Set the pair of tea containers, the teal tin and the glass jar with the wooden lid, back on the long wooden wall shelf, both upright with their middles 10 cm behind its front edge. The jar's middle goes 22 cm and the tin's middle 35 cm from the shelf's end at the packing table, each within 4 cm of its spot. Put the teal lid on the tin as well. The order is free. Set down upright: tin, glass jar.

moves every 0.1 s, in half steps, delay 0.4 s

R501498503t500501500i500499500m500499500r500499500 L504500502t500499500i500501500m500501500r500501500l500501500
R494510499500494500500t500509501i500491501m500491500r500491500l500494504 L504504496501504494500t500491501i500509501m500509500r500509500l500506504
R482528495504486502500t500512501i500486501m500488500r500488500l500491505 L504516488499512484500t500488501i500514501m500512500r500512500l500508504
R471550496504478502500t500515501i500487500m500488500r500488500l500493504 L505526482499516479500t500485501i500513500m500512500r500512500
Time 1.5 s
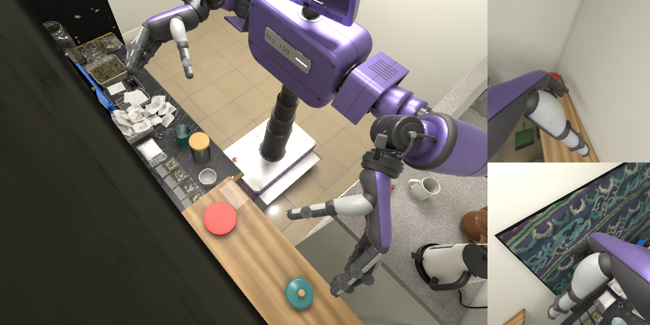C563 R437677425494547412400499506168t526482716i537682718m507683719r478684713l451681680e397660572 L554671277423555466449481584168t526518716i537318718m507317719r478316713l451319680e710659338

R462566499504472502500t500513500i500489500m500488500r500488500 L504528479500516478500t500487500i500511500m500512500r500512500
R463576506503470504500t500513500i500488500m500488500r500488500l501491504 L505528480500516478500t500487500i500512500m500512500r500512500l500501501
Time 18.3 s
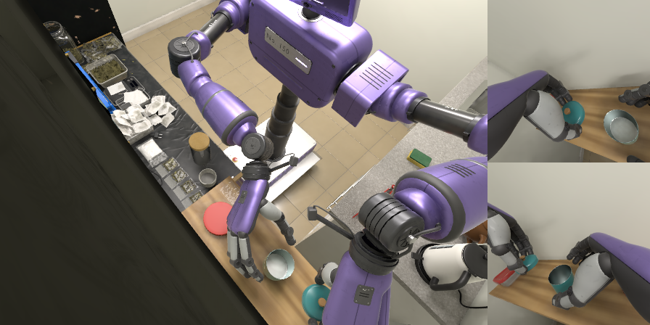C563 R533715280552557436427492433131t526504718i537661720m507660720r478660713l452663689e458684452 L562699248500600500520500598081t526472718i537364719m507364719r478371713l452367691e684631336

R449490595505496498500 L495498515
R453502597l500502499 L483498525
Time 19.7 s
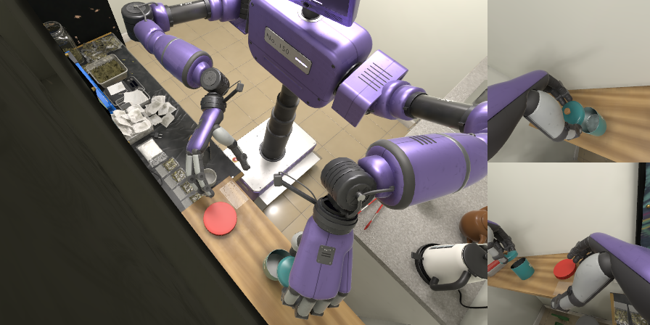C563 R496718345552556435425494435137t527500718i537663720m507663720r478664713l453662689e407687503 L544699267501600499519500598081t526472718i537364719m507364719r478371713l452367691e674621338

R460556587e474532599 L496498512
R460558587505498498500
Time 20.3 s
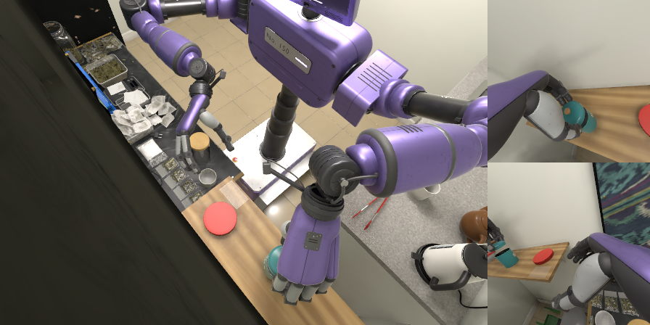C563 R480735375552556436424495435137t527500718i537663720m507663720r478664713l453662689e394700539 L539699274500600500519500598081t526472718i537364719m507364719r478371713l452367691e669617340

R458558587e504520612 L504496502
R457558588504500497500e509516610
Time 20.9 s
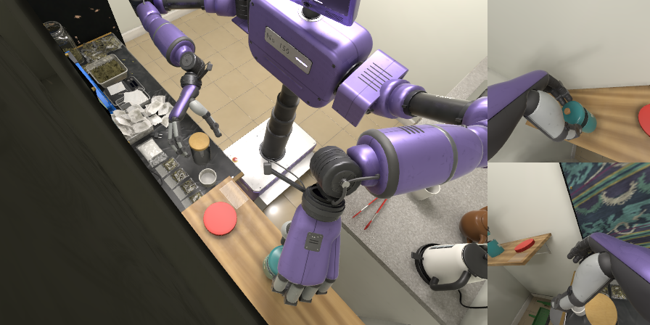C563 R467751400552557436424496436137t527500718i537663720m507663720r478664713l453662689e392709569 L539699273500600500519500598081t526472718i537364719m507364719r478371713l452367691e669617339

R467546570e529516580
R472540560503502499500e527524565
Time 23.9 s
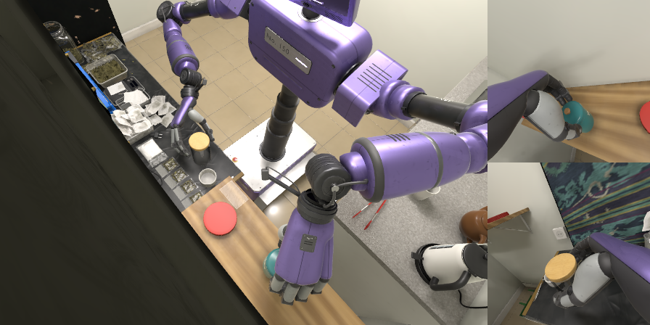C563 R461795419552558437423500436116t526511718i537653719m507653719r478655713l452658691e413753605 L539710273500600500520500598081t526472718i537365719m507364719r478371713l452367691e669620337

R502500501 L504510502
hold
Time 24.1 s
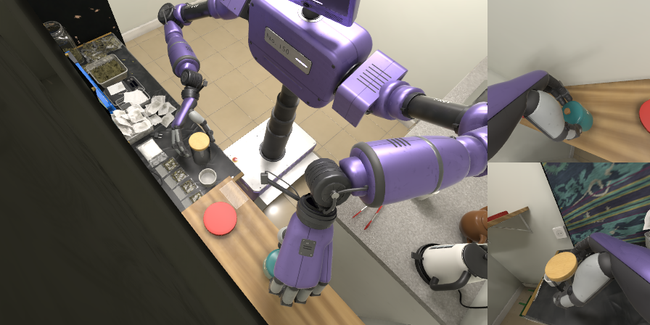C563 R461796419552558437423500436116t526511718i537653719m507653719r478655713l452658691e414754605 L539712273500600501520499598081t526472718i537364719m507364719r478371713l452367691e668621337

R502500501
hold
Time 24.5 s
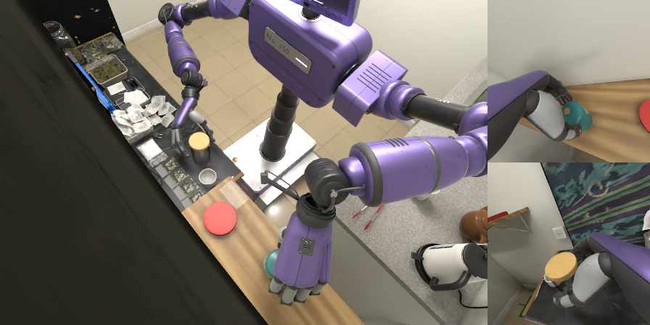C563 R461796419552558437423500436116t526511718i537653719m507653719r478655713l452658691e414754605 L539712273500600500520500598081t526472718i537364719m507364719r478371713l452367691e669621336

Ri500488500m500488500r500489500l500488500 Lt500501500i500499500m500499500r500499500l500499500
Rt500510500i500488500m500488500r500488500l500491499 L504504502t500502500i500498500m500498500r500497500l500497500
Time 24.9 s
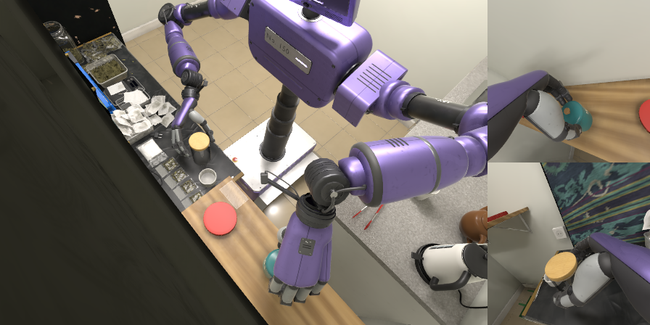C563 R461796419552558437423500436113t526512718i537651719m507651719r478652713l452654691e414754605 L539712273500600500520500598082t526472718i537364719m507363719r478371713l452367691e669621336

Rt501515499i500495500m500499499 L504494502t501512500i500489500m500489500r500483500l500483500
Rt501527497i500491499m500497498 L504492502t501513500i500488500m500489500r500481500l500482500
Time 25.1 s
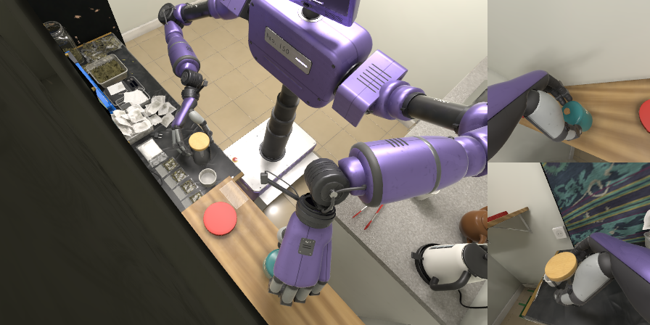C563 R461796419552558437423500436096t526520718i537642719m507642720r478644713l452644691e414754605 L539712273500600500520500598084t525473718i537363720m507362719r478370713l452367691e668621336

R502496501t501529496i500488498m500494498 L504490502t501509500i500492500r500486500
R502486501t502529496i500483498m500489498r500498500l500498500e499506488 L504478502
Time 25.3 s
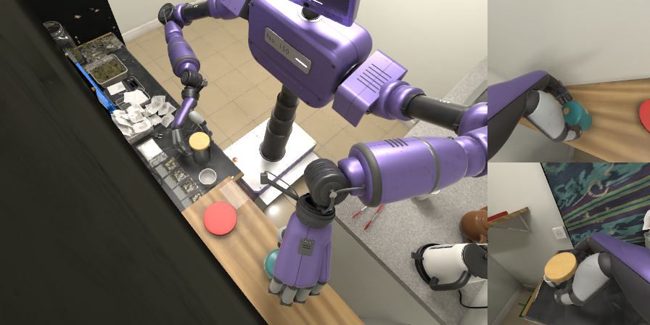C563 R461796419552558437423500436094t527519718i537638720m507639720r478636713l452638691e414754605 L539713273500600500520500598089t525476718i537361720m507360719r478367713l452363691e668621336

R502470501i499481498m500487498r500496500l500496500e501510489 L504464500l500499500
R503454499e495500484 L509446496
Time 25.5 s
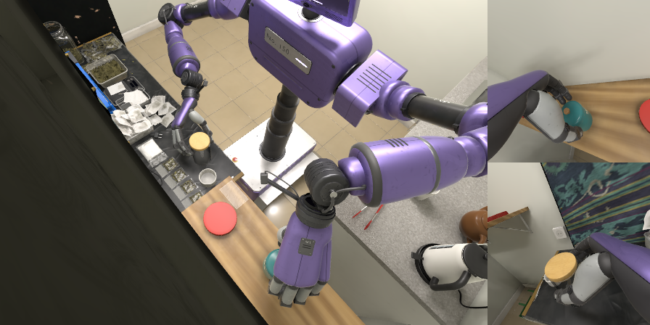C563 R461796419552558437423500436093t526521718i537640720m507641720r478637713l452640691e414754605 L539712273500600500520500598102t526482718i537354720m507354719r478357713l451352692e669621337

R502444496r500496499e484486478 L517440488499500502500
R498432490e477476470 L528440476502500510500t500499500
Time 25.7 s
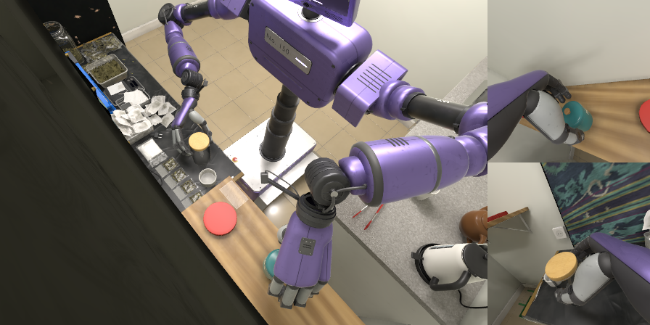C563 R461795419552558437423500437092t525524718i537641719m507642719r478637713l452640691e414755605 L539711273500600500520500598112t526488718i537349720m507349719r478348713l452345691e669620337

R497428487e471472465 L539450468504500518500
R498428486e472472463 L547464461506500528500
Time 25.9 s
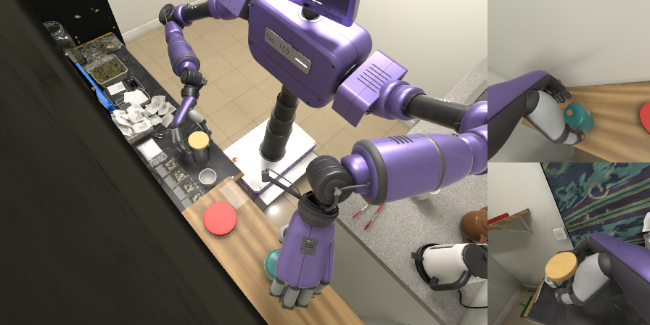C563 R461791419552558437423500437092t526523718i536640719m506641719r478635713l452637691e414755605 L539706272500600500520500598112t526488718i537349720m507349719r478348713l451344691e669619338

R498436486e475476465 L550474458506498532500
R496446487e480480469 L550478458507498535500
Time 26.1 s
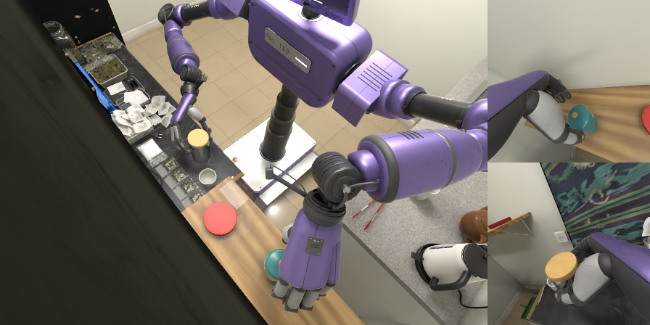C563 R460785418552558437422500437092t526522718i536640719m506641719r478634713l452637691e413753603 L541699270497600500520500598112t526488718i537349720m507349719r478348713l451344691e673620339

R498456490e484484474 L550478458507500535500
R500472496e489492481 L550480458507500535500
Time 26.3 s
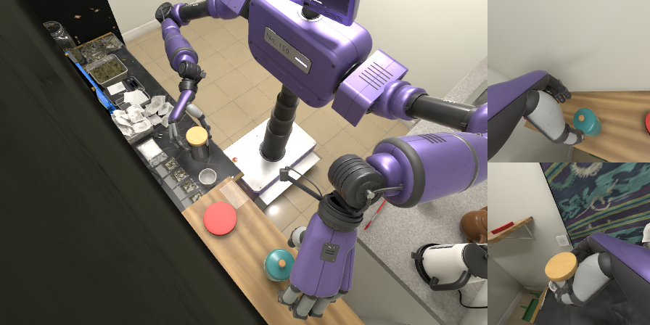C563 R460777416552558437423500437092t526522718i536640719m506641719r478634713l452637691e410750600 L545695266488599502520500598112t526487718i537349720m507349719r478348713l451344691e682627337

Re495498488 L552484459508498533500
R502498501 L550484458508498533500
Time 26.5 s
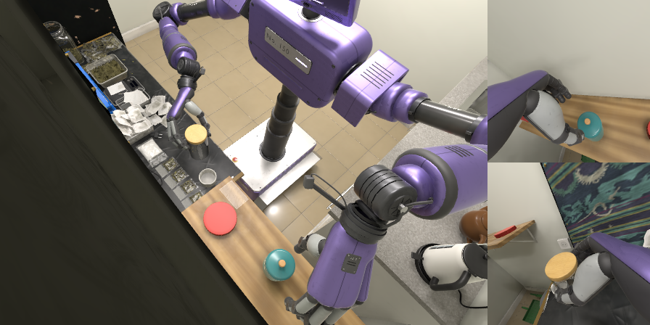C563 R459771415552558437423500437092t526522718i536640719m506641719r478634713l452637691e408748597 L549692262475597505520500598112t526487718i537349720m507349719r478348713l451344691e693638336

L548484459509498531500
R501498503 L545486464508498529500
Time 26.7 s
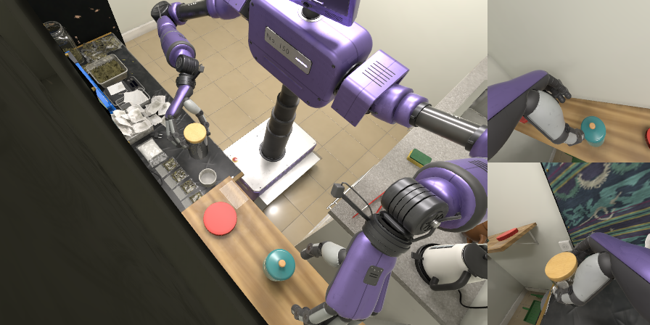C563 R459768414552558437423500436092t526522718i536640719m506641719r478634713l452637691e407746596 L553690257462592507520501598112t526487718i537349720m507349719r478348713l451344691e702652334

L539490472506500523500
L522494487
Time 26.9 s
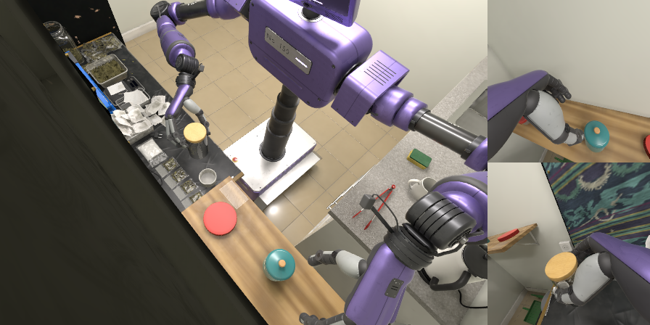C563 R459768414552558437423500436092t526522718i536640719m506641719r478634713l452637691e407746596 L556688254454588509520501598112t526487718i537349720m507349719r478348713l451344691e705660333

L510496498501498503500
hold
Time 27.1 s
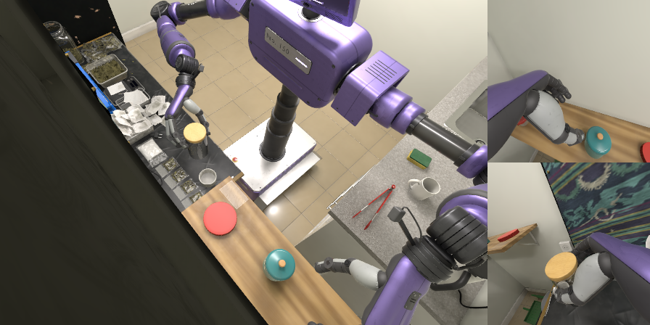C563 R459768414552558437423500436092t526522718i536640719m506641719r478634713l452637691e407746596 L561686249441580511520501598112t526487718i537349720m507349719r478348713l451344691e710680332

hold
hold
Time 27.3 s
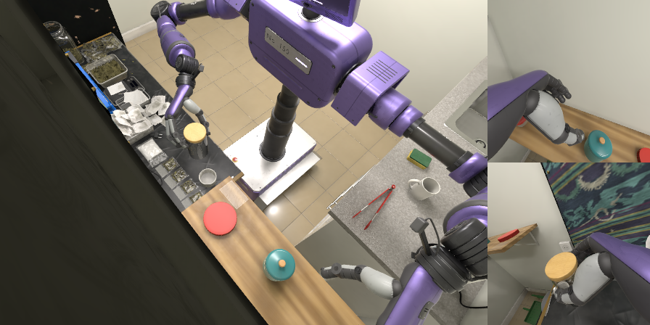C563 R459768414552558437423500436092t526522718i536640719m506641719r478634713l452637691e407746597 L563685246436576513520500598112t526487718i537349720m507349719r478348713l451344691e711688331

hold
L504500506
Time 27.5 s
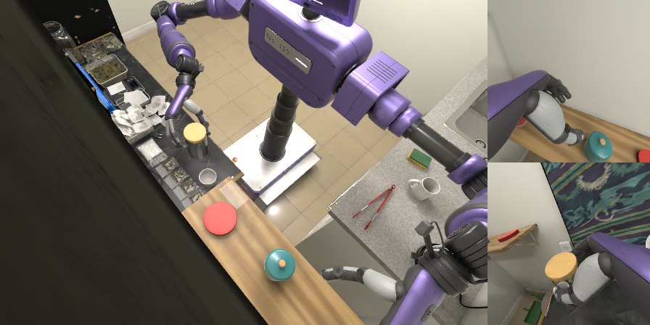C563 R459768414552558437423500436092t526522718i536640719m506641719r478634713l452637691e407746596 L562685246436576512519500598112t526487718i537349720m507349719r478348713l451344691e711688331

L505500507
hold
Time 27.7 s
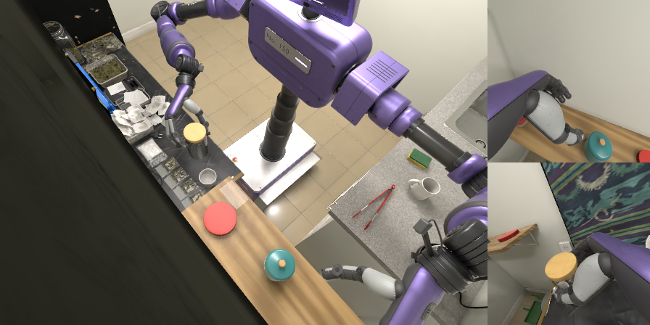C563 R459768414552558437423500436092t526522718i536640719m506641719r478634713l452637691e407746596 L563685246436576512519500598112t526487718i537349720m507349719r478348713l451344691e711688331

hold
hold
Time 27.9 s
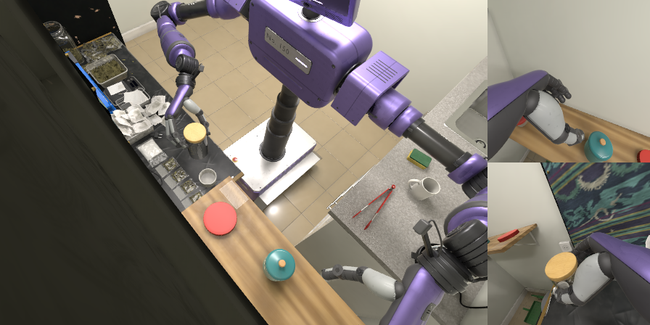C563 R459768414552558437423500436092t526522718i536640719m506641719r478634713l452637691e407746596 L563685246436576512519500598112t526487718i537349720m507349719r478348713l451344691e711687331

R516478490 L504498504
R531458478
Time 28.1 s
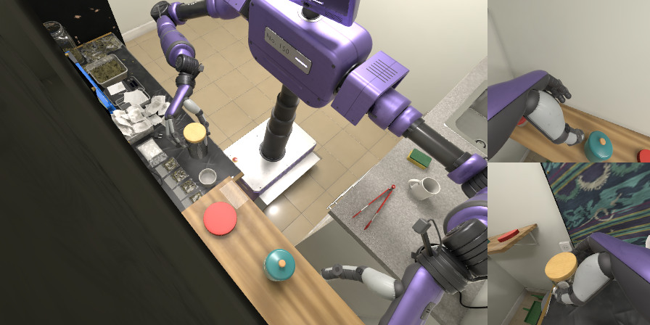C563 R459768414552558437423500436092t526522718i536640719m506641719r478634713l452637691e407746596 L563685246437576512519500598112t526487718i537349720m507349719r478348713l451344691e711688331

R544438466
R551430461
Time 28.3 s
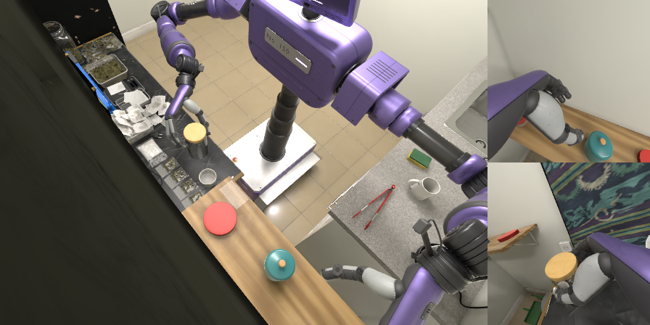C563 R459768414552558437423500436092t526522718i536640719m506641719r478634713l452637691e407746596 L563685246436576512519500598112t526487718i537349720m507349719r478348713l451344691e711688331

R556422456
R560418452
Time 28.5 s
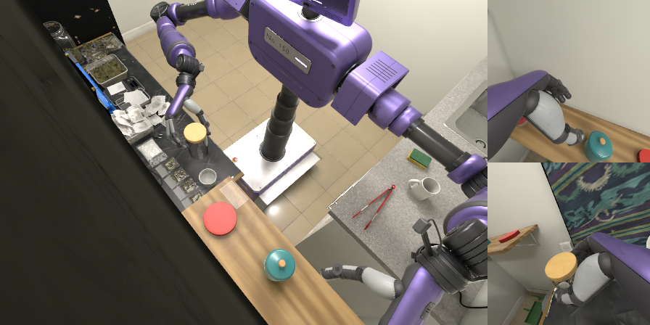C563 R460766412552557437423500436092t526522718i536640719m506641719r478634712l452637691e407747595 L563685247437576512519500598112t526487718i537349720m507349719r478348713l451344691e711688331

R563416451e486484376
R564416449e490476374
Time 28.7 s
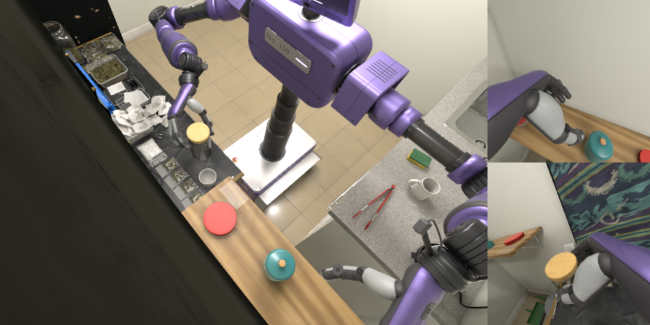C563 R465760408552557436422500437092t526522718i536640719m506641719r478634712l452637691e405748588 L563685246437576512519500598112t526487718i537349720m507349719r478348713l451344691e711688331

R561414450497500501500e495472377
R560416452
